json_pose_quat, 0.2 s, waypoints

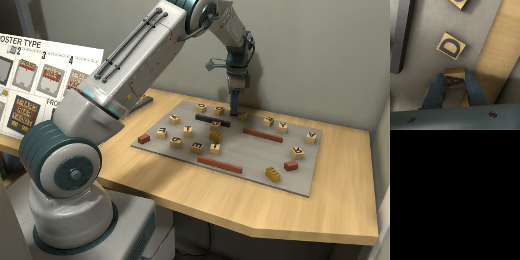R 643 -217 34, -1 -1 -100, 97 25 -1, 29. Base. Camera -306 -354 503, 83 24 -51, 28 -96 2
{"arm": {"position": [0.643, -0.217, 0.034], "rotation": [0.000, 0.614, 0.789, -0.004], "gripper": 0.029}, "base": [0.000, 0.000, 0.000]}

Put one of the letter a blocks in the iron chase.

{"arm": {"position": [0.643, -0.217, 0.041], "gripper": 0.025}}
